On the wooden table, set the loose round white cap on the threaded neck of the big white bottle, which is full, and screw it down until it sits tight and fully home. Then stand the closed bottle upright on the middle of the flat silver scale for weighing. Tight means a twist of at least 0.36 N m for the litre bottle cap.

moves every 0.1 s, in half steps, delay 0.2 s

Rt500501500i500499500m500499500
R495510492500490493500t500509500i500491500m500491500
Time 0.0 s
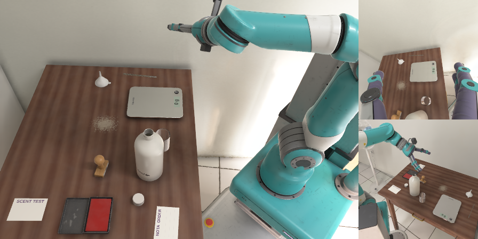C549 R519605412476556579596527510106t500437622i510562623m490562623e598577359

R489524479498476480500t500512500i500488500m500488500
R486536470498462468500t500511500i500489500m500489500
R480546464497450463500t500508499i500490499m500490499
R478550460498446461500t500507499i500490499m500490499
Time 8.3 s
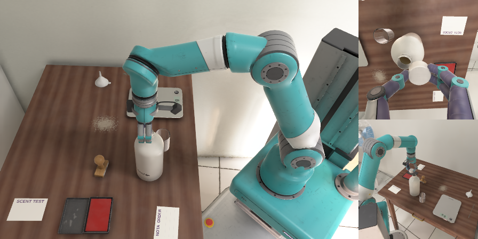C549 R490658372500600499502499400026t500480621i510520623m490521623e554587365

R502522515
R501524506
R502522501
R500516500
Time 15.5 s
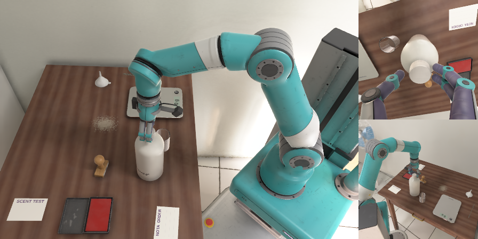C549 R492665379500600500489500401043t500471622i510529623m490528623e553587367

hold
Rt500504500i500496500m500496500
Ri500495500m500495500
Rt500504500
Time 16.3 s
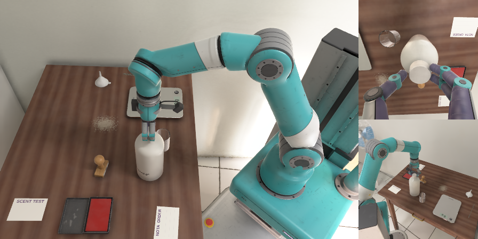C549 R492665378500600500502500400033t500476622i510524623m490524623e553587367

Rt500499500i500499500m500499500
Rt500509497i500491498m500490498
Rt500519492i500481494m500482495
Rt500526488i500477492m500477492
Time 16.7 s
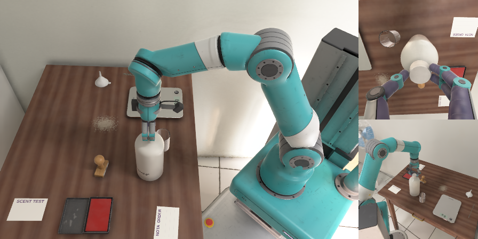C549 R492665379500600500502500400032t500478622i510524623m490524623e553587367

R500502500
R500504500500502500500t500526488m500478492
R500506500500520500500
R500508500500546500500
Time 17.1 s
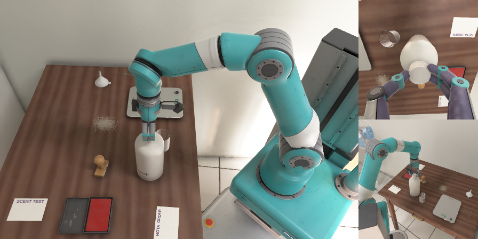C549 R492665378500600500502500400026t500480621i510521623m490522623e553587367

R500508500500572500500
R500508500501594498500
R500508500501602498500
R502508501500604500500
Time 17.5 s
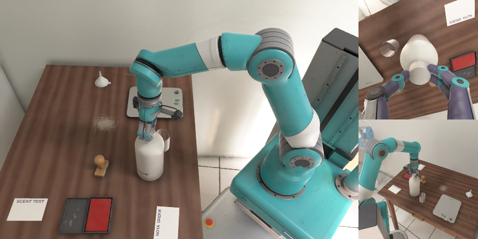C549 R492665378499600500462499408026t500480621i510520623m490522623e553587367

R502508501500604500500
R502508501501604498500
R500508500499606497500
R500508500498606499500
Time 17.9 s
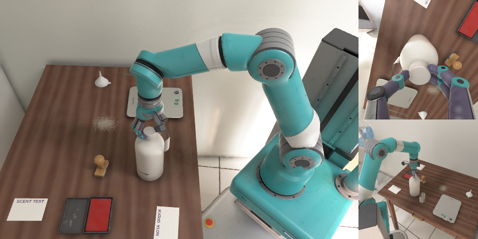C549 R492665378499600500408499461026t500481621i510521623m490522623e554587367

R502508501500604500500
R502508501501604498500
R500508500499604497500
R500508500498604499500
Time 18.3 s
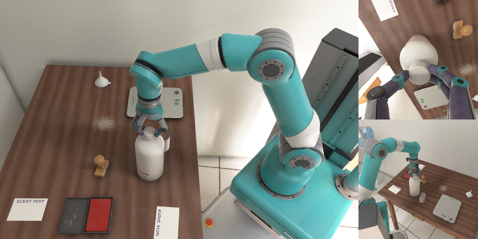C549 R492666378499600500408499538026t500480621i510520623m490522623e554587367

R502508501500604500500
R502508501501606498500
R500508500499606497500
R500510500498604499500
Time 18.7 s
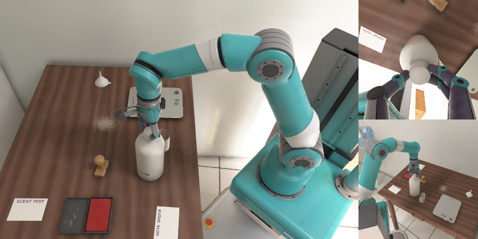C549 R492666378499600501461499592026t500480621i510520623m490522623e553587367

R500514500498604499500
R500516500498606499500
R500518500500606500500
R503520499500600500500
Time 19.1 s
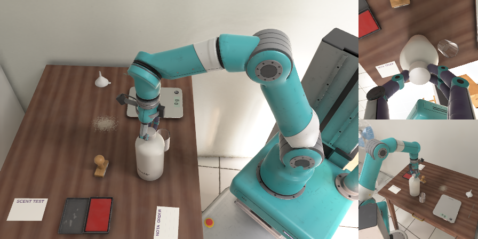C549 R491666378500600500538500592026t500480621i510520622m490521622e553588367

R503520499498582499500
R501520498499560497500
R501518498499534497500
hold
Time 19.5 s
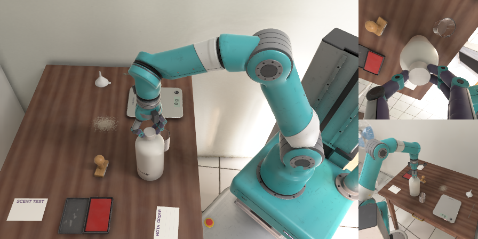C549 R491666378499600500587501549026t500480621i510520622m490521622e553588367

hold
R499520497498512499500
R499522497498522499500
R501524498499528497500
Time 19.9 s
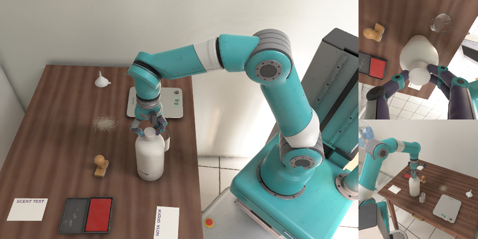C549 R491666378499600500592500540026t500480621i510520622m490522622e552588367

R499528497499534497500
R499530497498538499500
R499530497498542499500
R498530499499542497500
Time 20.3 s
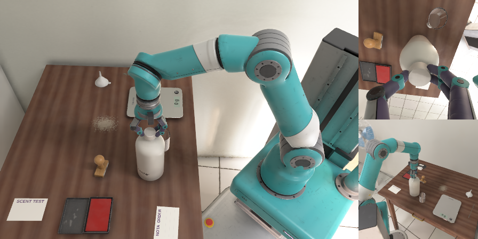C549 R491667378499600500598500520025t500481621i510519621m490522622e552588367

R498528499499542497500
R498526499498540499500
R498524499500534500500
R498520499501528498500
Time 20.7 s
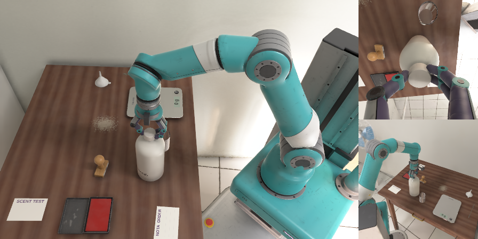C549 R492667378500600500600500491025t500480621i510519621m490522622e552588367

R498516499499524497500
hold
R499516502
R499516502500504500500
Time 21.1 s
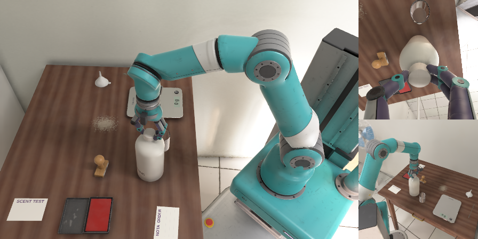C549 R492667378500600500596500474025t500480621i510519621m490522622e552588367

hold
hold
R499508502t500519492i500486496m500483495
R499502502500500500500t500507498i500495499m500494499
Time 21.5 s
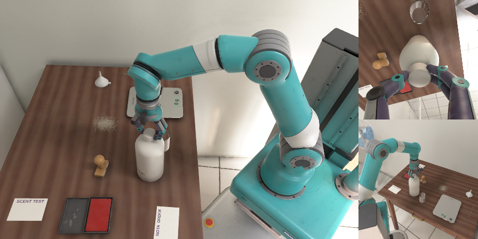C549 R492667378500600500596500473025t500480621i510519621m490522622e552588367

R500500500500486500500t500499500i500501500m500501500
R501498498500468500500t500498500i500502500m500502500
R501496498500456500500t500498500i500503500m500503500
R502496497500448500500t500497500i500503500m500504500
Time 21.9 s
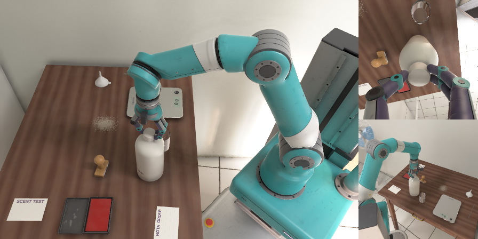C549 R492667378500600500597500477028t500479621i510520621m490523622e552588367

R502496497500444500500t500487500i500513501m500512500
R501498498502442501500t500475500i500521502m500520501
R500500500502442501500t500474500i500526501m500525501
R501500498502444501500t500474500i500527500m500526500
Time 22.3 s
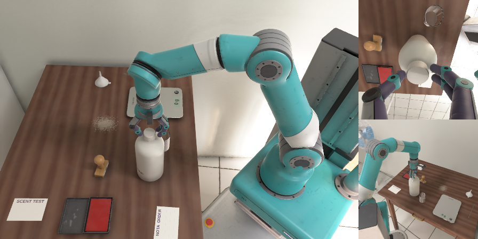C549 R492666378500600500598500521045t500470622i510528622m490530623e553588367

R501502498502444501500t500485500
R500502500502444504500m500509499
R500502500504444505500t500497500i500504500
R501502498504444505500i500502500
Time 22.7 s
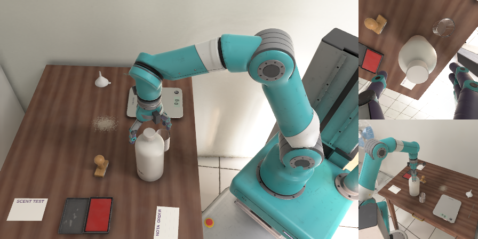C549 R492666377499600502580500560101t500442622i510556623m490558623e554587366

R501502498505444508500
R502502501505444510500
R502502501506446513500
R503504499505446515500
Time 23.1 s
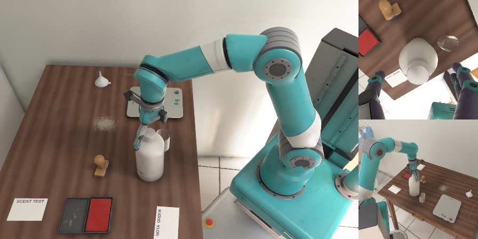C549 R492666377492600503547500588105t500440622i510559623m490559623e556586366

R503506499503446518500
R502506501502448523500
R503506502500450526500
R503512502496452528500
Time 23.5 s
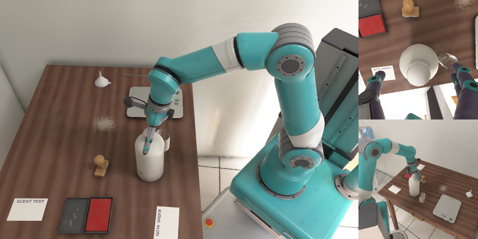C549 R492667377479598501507501600105t500440622i510559623m490559623e561583365

R503530502494460532500
R503546502493468534500
R503556502493478526500
R501558503497488517500
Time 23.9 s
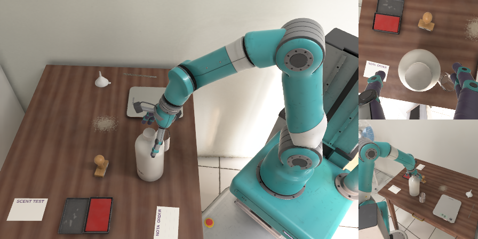C549 R492672377459590488474501597105t500440622i510559623m490559623e566581367

R499550502499494509500
R500538500
R501520498
hold
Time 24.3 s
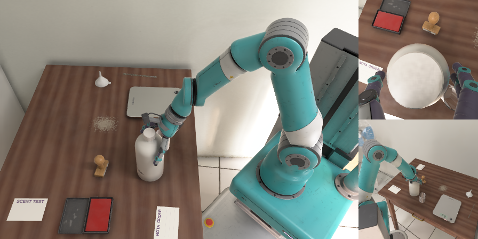C549 R493684378451585482466500594105t500440622i510559623m490559623e561584372

R500500500
hold
Rt500504500i500496500m500496500
Rt500506500i500495500m500495500
Ri500495500m500495500
Rt500504500i500495500m500495500
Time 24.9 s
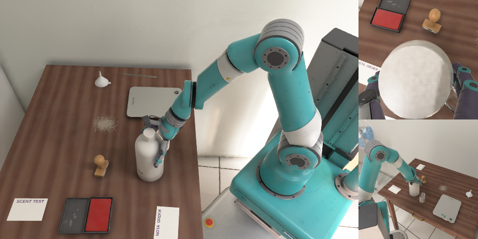C549 R493685378450585482466500594103t500440622i510558623m490558623e559585373

Ri500495500m500495500
Rt500502500i500495500m500495500
Rt500503500i500495500m500495500
Rt500503500i500495500m500495500
Rt500503500i500495500m500499500
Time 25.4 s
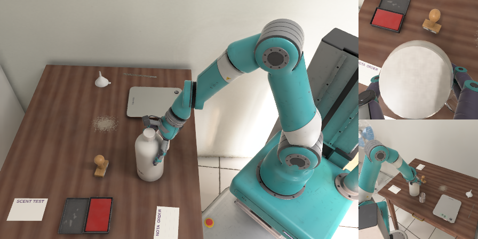C549 R493685378450585482466500594088t500447622i510550623m490549623e559585373

Rt500503500i500500501
Rt500499500i500499500m500499500
Rt500510501i500490501m500490501
Rt500522500i500480500m500480500
Rt500532498i500474499m500474499
R499498497
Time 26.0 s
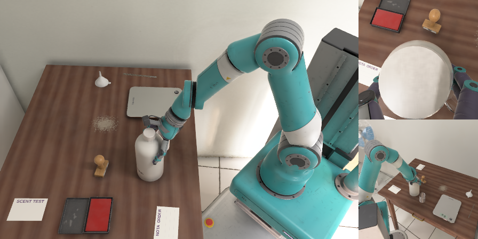C549 R493685378450585482466500594083t500450622i510548623m490548623e559585373

R499484497t500532496i500473498m500474498
R500466500
R502438501
R503412502t500532497
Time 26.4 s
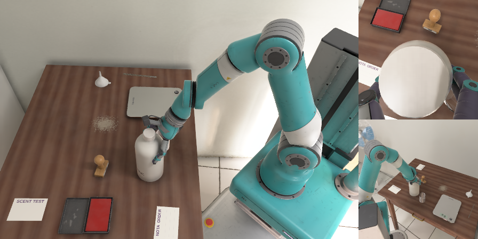C549 R493684377451585482466500594079t500452623i510546623m490546623e559585372

R501404510499504502500
R500408523500508500500
R499436551500516500500
R496466578500526500500
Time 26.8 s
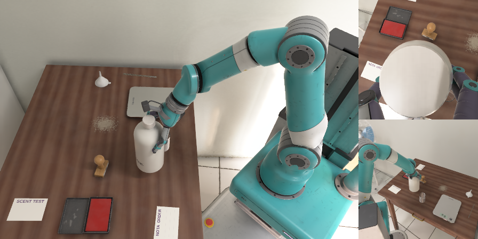C549 R493668378450585483467500594079t500452622i510546623m490546623e570580369

R495484591500532500500
R496492594502534501500
R497496592502532501500
R497496592502532501500
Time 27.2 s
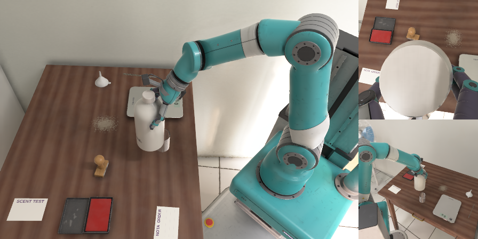C549 R492660393448585491484501599079t500452622i510546623m490546623e572580370

R496496594502534501500
R496494594502534501500
R497494592502532501500
R497496592502532501500
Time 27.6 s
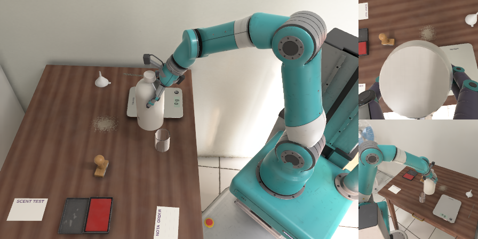C549 R491660414448585504508500600079t500452622i510546623m490546623e568582377

R497502592502534501500
R495506591502534501500
R496514587502530501500
R497522581502528501500
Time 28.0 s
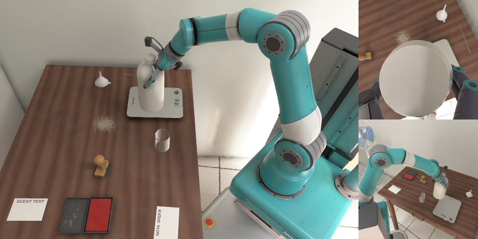C549 R490661435450585517533500595079t500452622i510546623m490546623e563587385

R498532560502522501500
R499540539503514502500
R500540519502508501500
R501534506
